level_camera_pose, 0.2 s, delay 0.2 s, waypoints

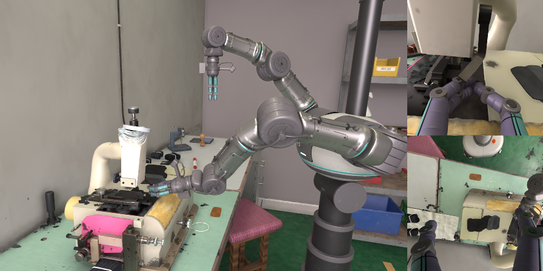R 27 73 874, 0 100 0, 2 0 -100, 83, tips 0 -50 96, 8 49 97, -8 49 97. L -129 307 695, -95 26 19, 19 0 98, 0, tips 0 4 95, 8 -6 96, -8 -6 96. Camera 466, 1 22 98, 100 -2 0
R507518469500600500502500400083t500500500i500500500m500500500 L468577424405526519519500598000t500500500i500500500m500500500

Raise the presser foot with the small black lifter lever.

L469575423405526518519500598004t500504501i500498501m500498501
